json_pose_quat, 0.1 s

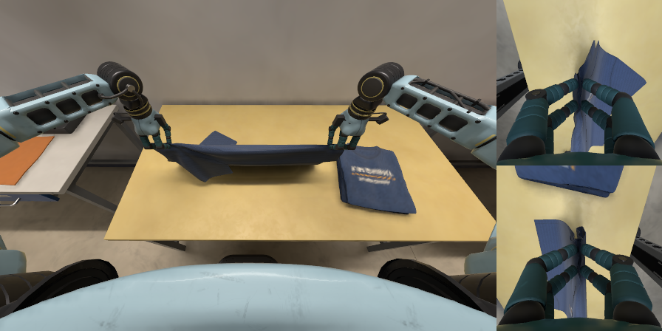R 486 -301 267, 0 0 -100, -100 0 0, 2, tips 18 -9 129, 19 9 129, -19 8 129, -19 -10 129. L 488 290 267, -1 0 -100, 100 0 -1, 2, tips 18 10 129, 19 -8 128, -19 -8 129, -19 8 129. Base. Head 0 57. Camera 124 0 704, 54 0 -84, 0 -100 0
{"right": {"position": [0.486, -0.301, 0.267], "rotation": [0.002, 0.708, -0.706, -0.001], "gripper": 0.002, "thumb": [0.018, -0.009, 0.129], "index": [0.019, 0.009, 0.129], "middle": [-0.019, 0.008, 0.129], "ring": [-0.019, -0.010, 0.129]}, "left": {"position": [0.488, 0.290, 0.267], "rotation": [0.002, -0.708, -0.706, 0.003], "gripper": 0.002, "thumb": [0.018, 0.010, 0.129], "index": [0.019, -0.008, 0.128], "middle": [-0.019, -0.008, 0.129], "ring": [-0.019, 0.008, 0.129]}, "base": [0.000, 0.000, 0.000], "head": [-0.001, 1.000]}

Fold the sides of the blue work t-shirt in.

{"right": {"position": [0.487, -0.302, 0.295], "rotation": [0.001, 0.708, -0.706, 0.000], "gripper": 0.000, "thumb": [0.018, 0.016, 0.113], "index": [0.019, -0.026, 0.102], "middle": [-0.019, -0.028, 0.101], "ring": [-0.019, 0.027, 0.101]}, "left": {"position": [0.488, 0.290, 0.295], "gripper": 0.000, "thumb": [0.019, -0.015, 0.113], "index": [0.019, 0.027, 0.102], "middle": [-0.019, 0.027, 0.102], "ring": [-0.019, -0.027, 0.102]}, "head": [-0.003, 1.000]}
